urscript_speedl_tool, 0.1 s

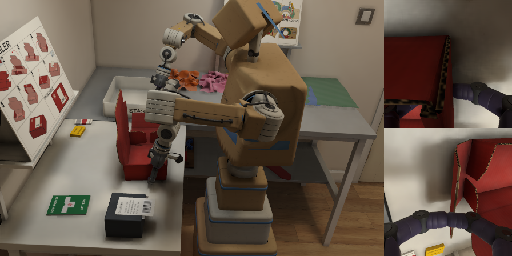R -127 754 1398, -25 89 -38, 6 -38 -92, 0, tips 0 -7 128, 0 4 128. L -108 873 1074, -28 96 6, 5 7 -100, 4, tips 0 11 129, 0 -9 130. Base. Camera 1680, 3 52 86, 100 -6 0

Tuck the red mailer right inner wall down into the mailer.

speedl(in_tool([0.027, -0.091, 0.111, 0.00, 0.00, 0.00]), a=5) # right
rq_move(255) # right
set_thumb([0.000, -0.045, 0.030]) # right
set_index([0.000, 0.051, 0.040]) # right
speedl(in_tool([0.005, 0.005, -0.002, 0.00, 0.00, 0.00]), a=5) # left
rq_move(255) # left
set_thumb([0.000, 0.000, 0.000]) # left
set_index([0.000, 0.000, 0.000]) # left
set_base([0.000, 0.000, 0.00])
